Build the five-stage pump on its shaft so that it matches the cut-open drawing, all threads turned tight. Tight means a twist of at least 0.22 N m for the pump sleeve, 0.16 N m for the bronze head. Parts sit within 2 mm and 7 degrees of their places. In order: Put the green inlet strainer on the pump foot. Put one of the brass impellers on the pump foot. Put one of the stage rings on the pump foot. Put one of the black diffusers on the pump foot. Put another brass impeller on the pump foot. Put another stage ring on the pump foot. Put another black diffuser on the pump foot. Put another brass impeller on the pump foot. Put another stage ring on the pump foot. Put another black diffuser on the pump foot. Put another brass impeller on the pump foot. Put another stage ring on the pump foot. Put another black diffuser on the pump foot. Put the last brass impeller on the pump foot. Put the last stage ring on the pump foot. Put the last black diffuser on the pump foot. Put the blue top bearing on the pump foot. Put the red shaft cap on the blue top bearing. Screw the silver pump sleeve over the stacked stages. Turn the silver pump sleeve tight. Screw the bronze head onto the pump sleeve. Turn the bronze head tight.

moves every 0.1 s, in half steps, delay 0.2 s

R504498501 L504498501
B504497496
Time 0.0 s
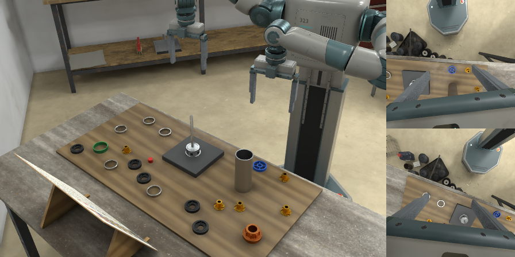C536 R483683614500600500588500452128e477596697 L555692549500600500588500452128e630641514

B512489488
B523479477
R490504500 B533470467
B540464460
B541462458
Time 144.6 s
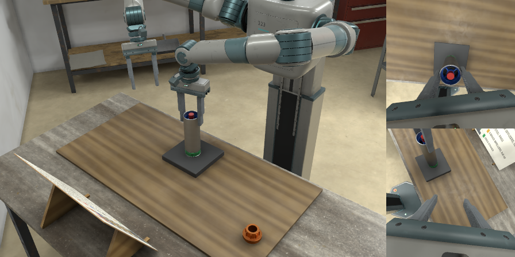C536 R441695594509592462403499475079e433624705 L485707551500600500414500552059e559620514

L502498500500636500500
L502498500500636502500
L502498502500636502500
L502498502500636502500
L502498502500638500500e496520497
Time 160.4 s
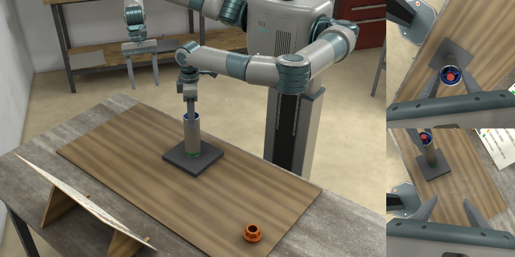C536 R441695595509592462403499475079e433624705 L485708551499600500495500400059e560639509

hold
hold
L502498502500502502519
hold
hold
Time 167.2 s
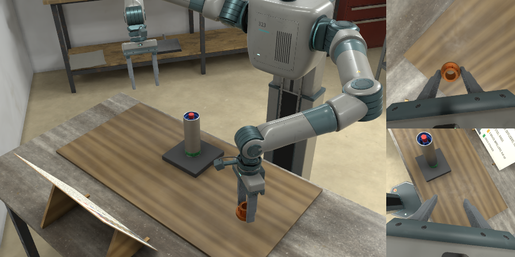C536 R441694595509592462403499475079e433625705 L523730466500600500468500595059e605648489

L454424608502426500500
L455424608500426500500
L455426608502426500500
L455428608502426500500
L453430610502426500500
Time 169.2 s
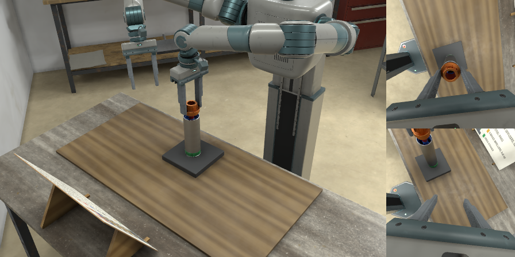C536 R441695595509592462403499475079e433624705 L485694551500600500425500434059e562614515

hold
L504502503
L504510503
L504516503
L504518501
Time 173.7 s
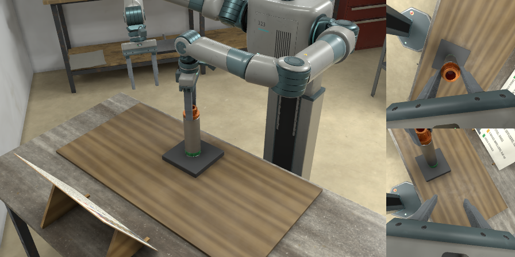C536 R441695595509592462403499475079e433624705 L484699551499600500476500403059e559641509

L504500503500502500500
hold
hold
L504504501500500500513
hold
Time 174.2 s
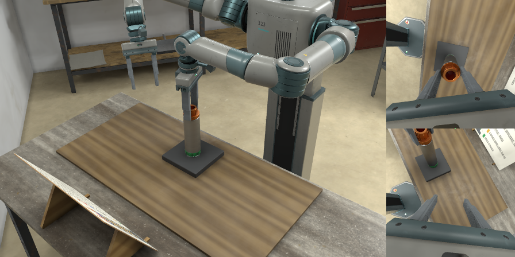C536 R441695594509592462403499475079e433624705 L484699551500600500463500407059e559641510

L504502501
hold
L504498501500484500500
L504498501500460500500
L504496501500428500500e500488502
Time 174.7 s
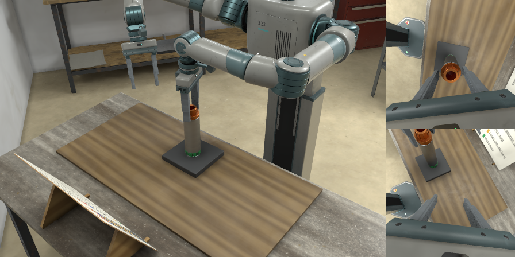C536 R441694595509592462403499475079e433624705 L484699551500600500463500407072e559641510

L502496500500398500500
L502496498500378500500
L504498501500368500500
L504498501500366500500
L504498501500364502500
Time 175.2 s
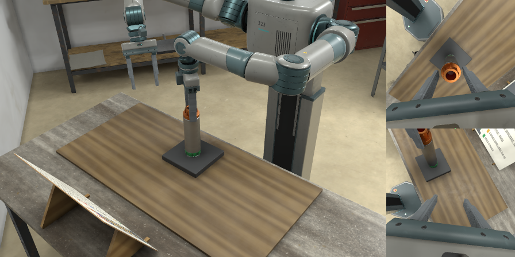C536 R441694595509592462403499475079e433624705 L484699551500600500527500404072e559639510

L504498501500364502500
L504498501500364502500
L504498501502364500500
L504496501502364500500
L502498498502364500500
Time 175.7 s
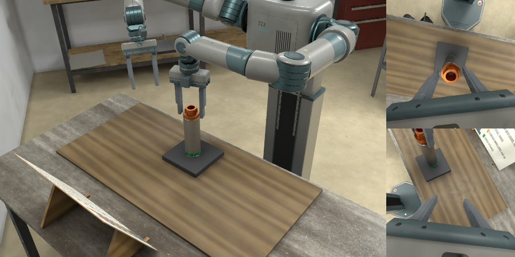C536 R441694595509592462403499475079e433624705 L485699551500600499596500471072e559637510

L502498500500366500500e499482504
L504498501500366500500
L504496501500366500500
L504496501500364500500
L504498501500364500500
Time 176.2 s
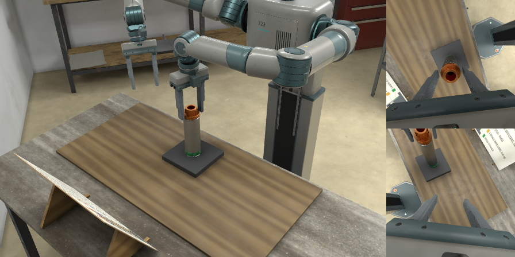C536 R441694595509592462403499475079e433624705 L484699551500600500576500565072e559634510

L504498501500364502500
L504498501500364502500
L504498501500364502500
L504496501500364500500e499480506
L502496500500374500500
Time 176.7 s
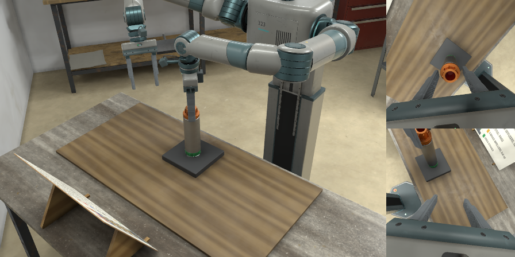C536 R441695595509592462403499475079e433624705 L485699551500600500485500599072e560630510

L502496500500392500500
L502498500500422500500
hold
L504498499500482500500
hold
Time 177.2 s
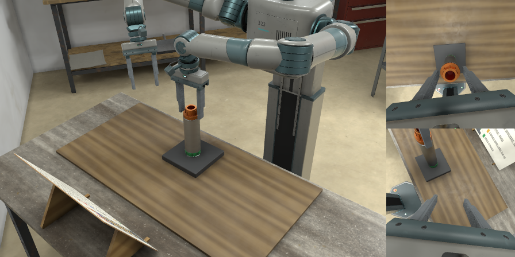C536 R441694595509592462403499475079e433624705 L484699551500600500418500558072e560626511

L504498501
hold
L504498501500502500476
hold
hold
L502498500
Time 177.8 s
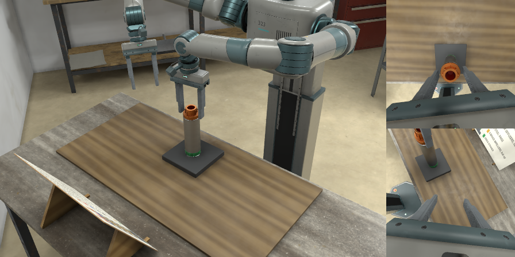C536 R441694595509592462403499475079e433624705 L485699551500600500416500554061e560626512

L502498500500514502500
L502498500500538502500
L502498500500570500500
L502498500500602500500
L502498500500622500500
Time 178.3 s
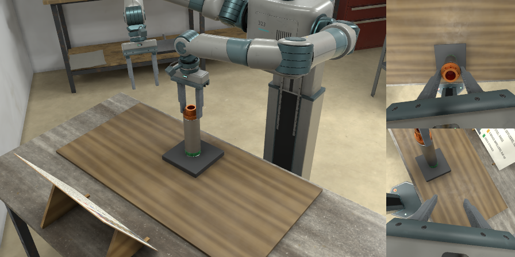C536 R441694595509592462403499475079e433624705 L485699551500600500421500561058e560626511

L502498500500632500500e496520497
L502498500500636500500
L502498502500636500500
L502498502500636500500
L502498502502636500500
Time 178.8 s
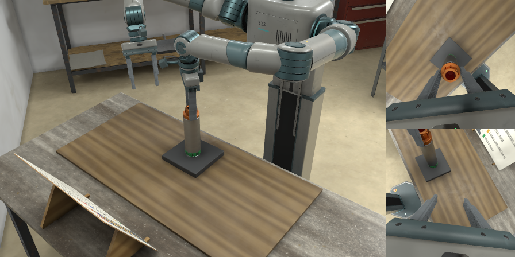C536 R441694594509592462403499475079e433624705 L485699551500600500495500600058e560630511

L502498502502636500500
L502498502502636500500
L502498502502636500500
L502498502500636500500
L503498505500636500500
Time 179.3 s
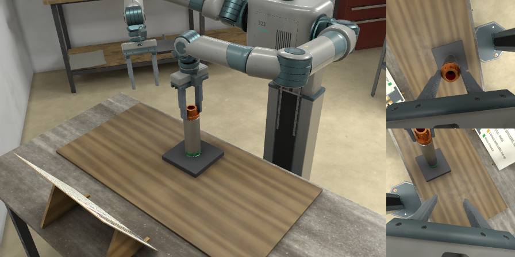C536 R441694594509592462403499475079e433624705 L485699551500600499582500558058e559634510

L503498505500636500500e496512501
L503498505500638500500
L503498505500638498500
L504498503500636498500
L504498503500636498500
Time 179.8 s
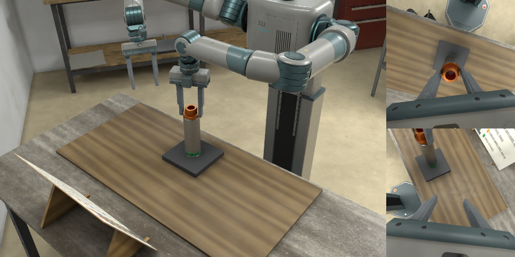C536 R441695594509592462403499475079e433624705 L484699551499600500592500462058e559637510

L504498503500636500500
L504498503500636500500
L504498503500626500500
L504498503500608500500
L504498503500578500500
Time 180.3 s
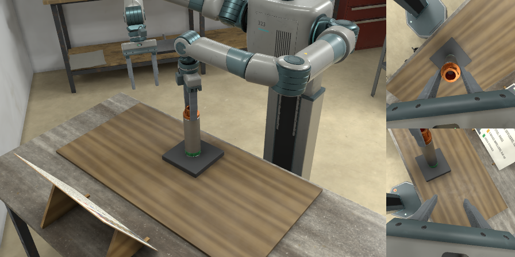C536 R441694595509592462403499475079e433624705 L484699551500600500517500401058e559640509

L504498503500544500500
hold
hold
hold
hold
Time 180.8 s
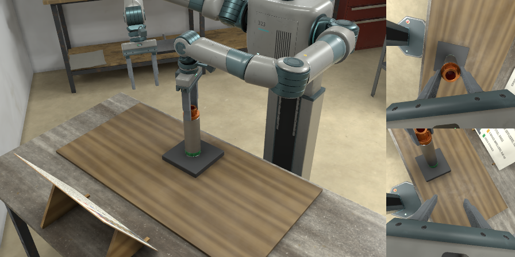C536 R441694594509592462403499475079e433624705 L484699551500600500464500407058e558641510

L504498501500500500514
hold
hold
L504498501
L504498501500486502500
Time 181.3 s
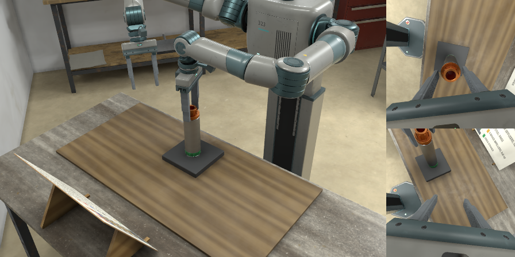C536 R441694595509592462403499475079e433624705 L484699551500600500463500407072e558641510

L504498501500460502500
L504498499500428500500
L504498501500398500500e497486504
L502498500500378500500
L502498500500368500500
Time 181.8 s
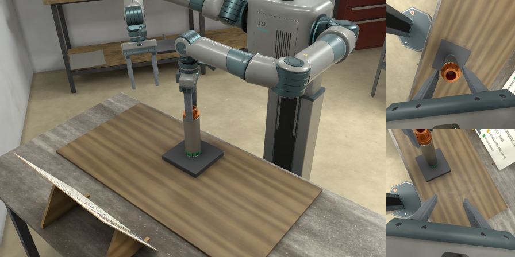C536 R441694595509592462403499475079e433624705 L485699551500600500490500401072e559641509

L504498501500366500500
L504498501500366500500
L504498501500364500500
L504498501500364502500
L504498501500364502500
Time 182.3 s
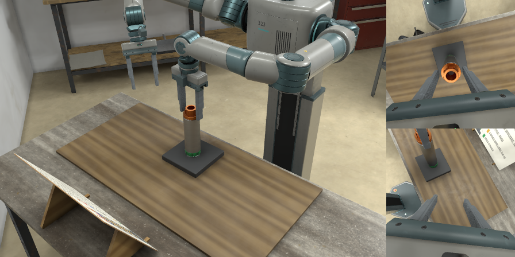C536 R441694595509592462403499475079e433624705 L484699551500600500576500436072e559638510

L504498501502364502500
L504498499502364500500
L504498499502364500500
L504498501500364500500e499482504
L502498500500364500500
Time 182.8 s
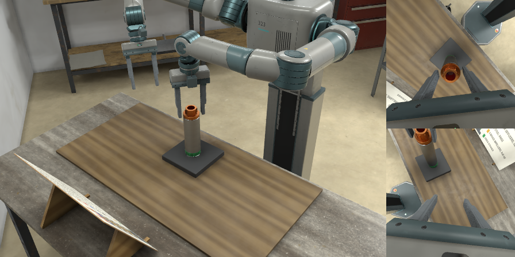C536 R441694595509592462403499475079e433624705 L485699551500600500595500531072e559636510

L502498500500366500500
L504498501500366500500
L504498501500364502500
L504498501500364502500
L504498501500364502500
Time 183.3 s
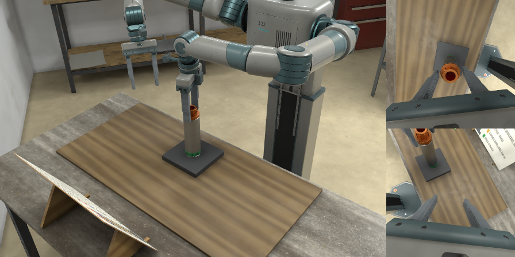C536 R441694595509592462403499475079e433624705 L485699551500600500525500597072e559632510

L504498501500364500500e499480506
L504498501500374500500
L502498500500392500500
L502498500500422500500
hold
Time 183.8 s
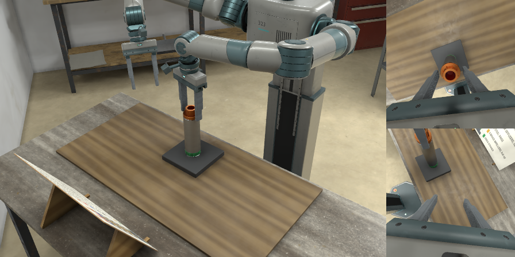C536 R441694595509592462403499475079e433624705 L485699551500600500433500574072e560628511

L504498501500482500500
hold
hold
hold
L504498501500502500476
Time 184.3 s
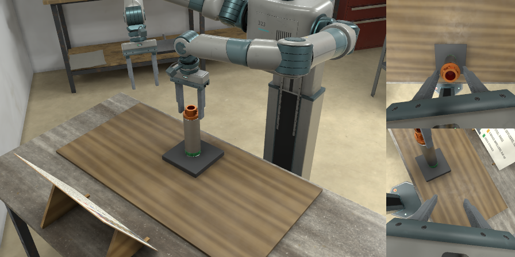C536 R441694595509592462403499475079e433624705 L485699551500600500416500554072e560626511

hold
hold
hold
L502498500500514502500
L502498500500538502500
L502498500502572500500
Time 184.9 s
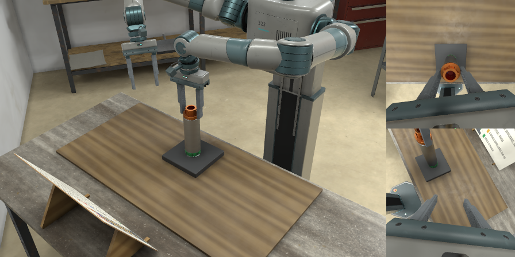C536 R441694595509592462403499475079e433624705 L485699551500600500416500555059e560626512

L502498500502602500500
L502498500502622500500
L502498500500630502500
L502498500500634502500
L502498502502636502500
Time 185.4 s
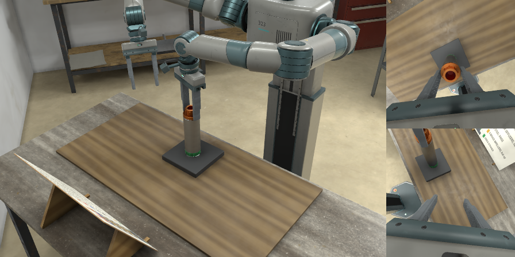C536 R441694595509592462403499475079e433624705 L485699551501600500457500590059e560629511

L502498502500636500500e496516499
L502498502500636500500
L502498502500636500500
L502498502500636500500
L502498502500636500500
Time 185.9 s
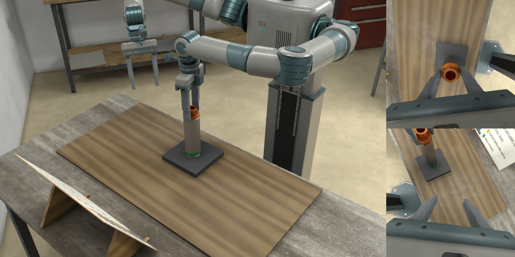C536 R441694594509592462403499475079e433624705 L485699551500600499553500585059e559633510

L501498504500636500500
L503498505500636500500
L503498505500636500500
L503498505500636498500
L503498505500636498500
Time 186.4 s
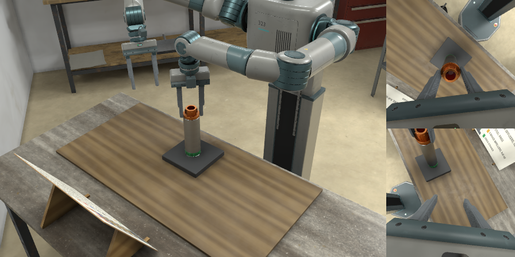C536 R441695594509592462403499475079e433624705 L485699550499600499600501501059e559636510

L503498505500636498500
L504498503500636498500
L504498503500636498500
L506498503498636500500
L506498503498626500500
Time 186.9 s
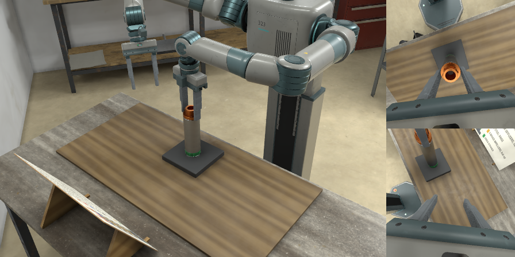C536 R441694594509592462403499475079e433624705 L484699551499600500554501416059e559640509

L506498503498608500500
L506498503498578500500
L504498503498544500500
hold
hold
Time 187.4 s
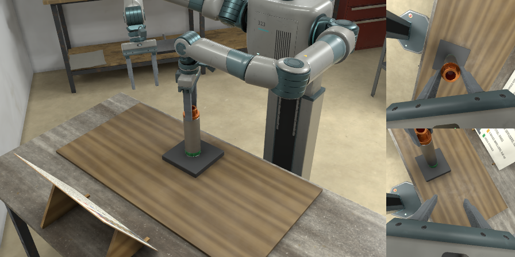C536 R441695595509592462403499475079e433624705 L484699551499600501471500404059e559642509

hold
hold
L504498501498500500513
hold
hold
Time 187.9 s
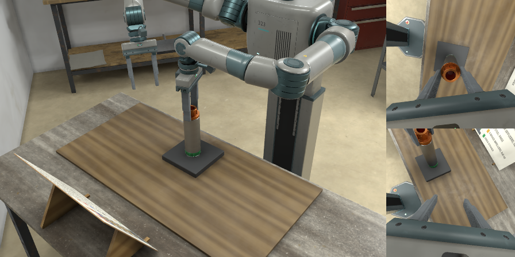C536 R441694594509592462403499475079e433624705 L484699551500600501463500407059e559642509

L504498501
L504498501500484500500
L504498501500460500500e502490500
L504498501500428500500
L504498501500398502500
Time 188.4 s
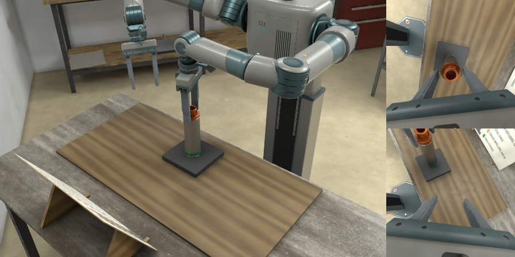C536 R441695595509592462403499475079e433624705 L484699551500600500468500405072e558642510

L504498501500378502500
L504498499500368500500
L504498499502366500500
L502498500502364500500
L502498500500364500500
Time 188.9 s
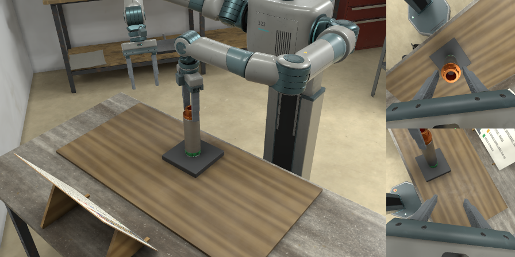C536 R441694595509592462403499475079e433624705 L485699551500600499545500411072e559639510

L504498501500364500500
L504498501500364502500
L504498501500364502500
L504498501500364502500
L504498501502366500500e499482504
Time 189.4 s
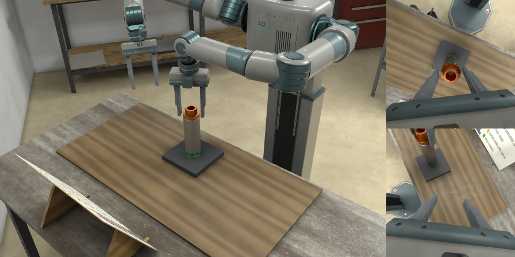C536 R441695595509592462403499475079e433624705 L484699551500600500600500491072e559637510

L504498501502366500500
L502498500500364500500
L502496500500364500500
L504498501500364500500
L504498501500364502500
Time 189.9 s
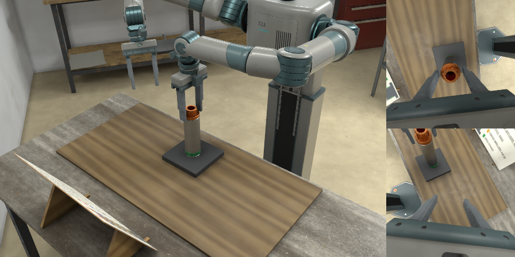C536 R441694595509592462403499475079e433624705 L484699551500600500561500579072e559633510

L504498499500364502500
L504498501500364502500
L504498501500364500500
L504498501500374500500
L502498500500392500500
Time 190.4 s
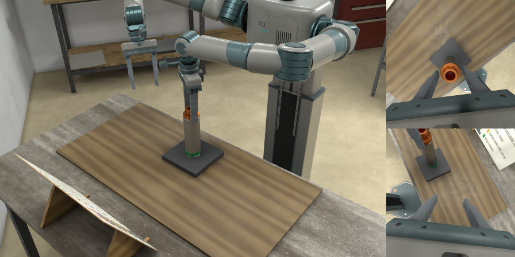C536 R441694595509592462403499475079e433624705 L485699551500600500465500594072e560630511

L502498500500424500500
L504498501500458500500
hold
hold
hold
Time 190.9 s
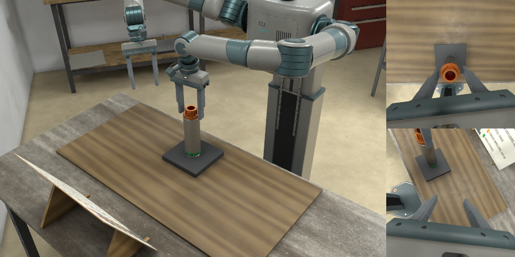C536 R441694595509592462403499475079e433624705 L484699551500600500417500555072e560627511

hold
L502498500500500500476
hold
L502498500
hold
L502498500500514502500
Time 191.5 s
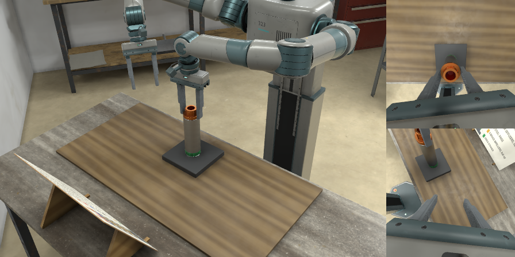C536 R441694594509592462403499475079e433624705 L485699551500600500416500555058e560627511

L502498500500538502500
L502498500500572500500
L502498500502602500500
L502498500502622500500
L502498500500632500500
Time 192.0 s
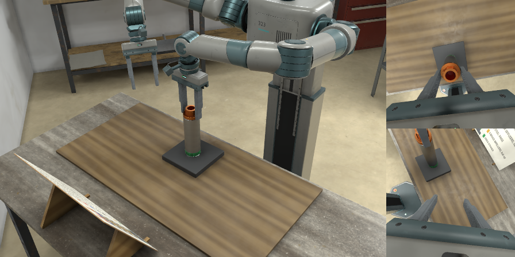C536 R441694595509592462403499475079e433624705 L485699551500600500434500575058e560628511

L502498502500634502500e498514498
L502498502502636502500
L502498502502636500500
L502498502500636500500
L502498502500636500500
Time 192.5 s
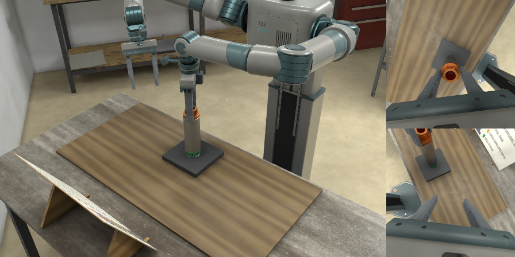C536 R441694594509592462403499475079e433624705 L485699551500600500525500597058e560631510

L502498502502636500500
L502498502502636500500
L502498502502636500500
L504498503500636500500
L504498503500636500500
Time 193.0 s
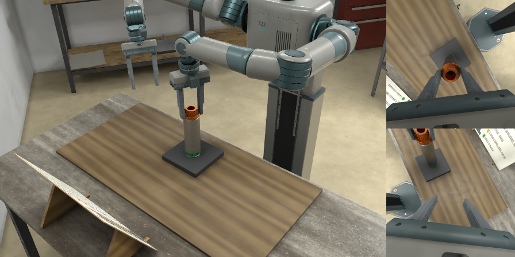C536 R441694594509592462403499475079e433624705 L485699551500600500595500530058e559635510

L503498505500636500500
L503498505500636500500
L504498503500636500500
L504498503500636500500
L504498503498636500500
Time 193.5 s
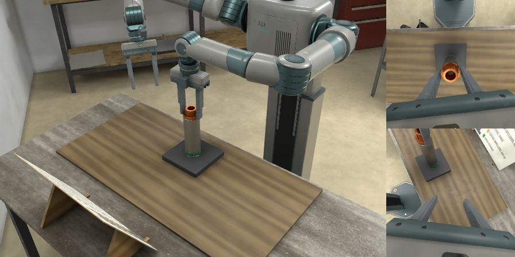C536 R441695594509592462403499475079e433624705 L484699551499600500577501436058e559639509

L504498503498636500500e495502503
L504498503498626500500
L504498503498610500500
L504498503498582500500
L504498503500548500500
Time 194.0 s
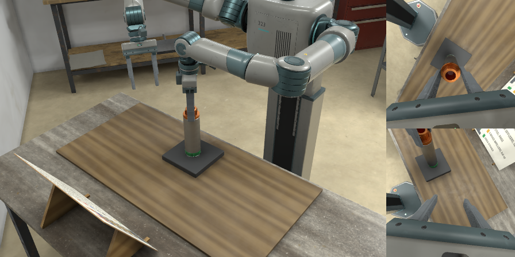C536 R441694595509592462403499475079e433624705 L485700551500600500491500400059e559640509

hold
hold
hold
hold
L504498503500506500520
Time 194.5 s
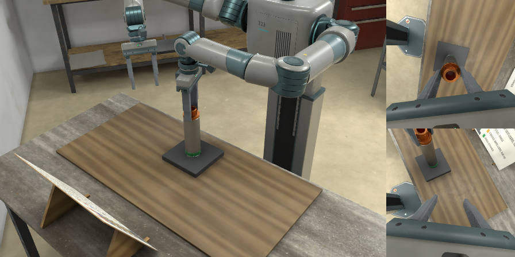C536 R441695594509592462403499475079e433624705 L484700551500600500466500406058e559641510

hold
hold
hold
L504486499
L504466499
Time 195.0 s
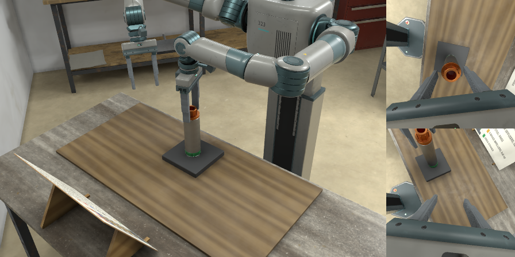C536 R441694595509592462403499475079e433624705 L484699551500600500464500407078e558641510

L507438495500496502500
L515416492500492500500
L534420479500482500500
L557446463500470500500
L576474448500460500500
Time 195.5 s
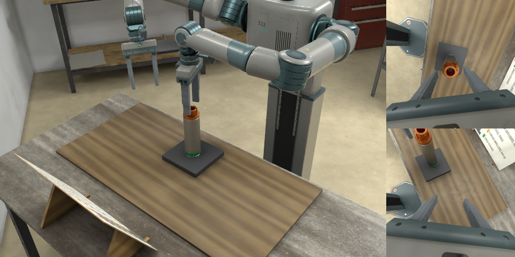C536 R441695595509592462403499475079e433624705 L486689550500600500466500406078e559636510

L585490441502454500500
L585496439502452500500
L585496441500450500500
L585496443500450498500
L585496443500452498500
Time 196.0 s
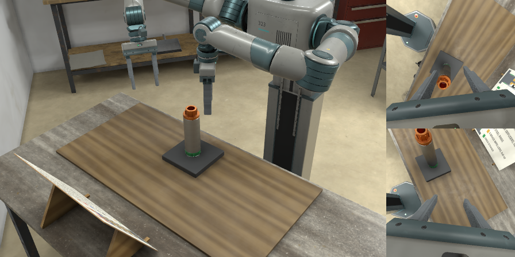C536 R441694594509592462403499475079e433624705 L501684539499600500496500400078e574632501

L587496442500452498500e593498467
L587496440500452500500e594496471
L585496441500452500500
L583496443500454500500
L571496451500460498503
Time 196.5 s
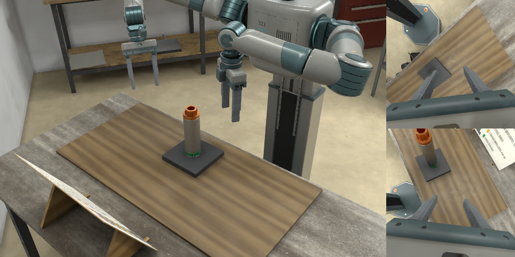C536 R441694595509592462403500475079e433624705 L519684526499600500532500405078e594632493

L557496463500468498500
L537498476500480498500
L520498489500490500500
hold
hold
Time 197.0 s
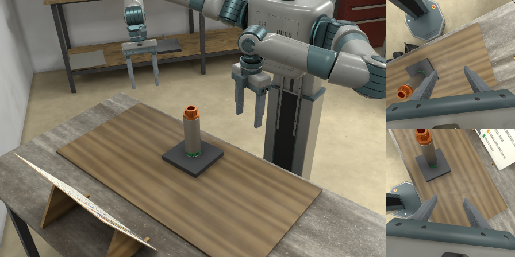C536 R441694594509592462403499475079e433624705 L531683517500600500555500416081e609633490

hold
hold
hold
hold
hold
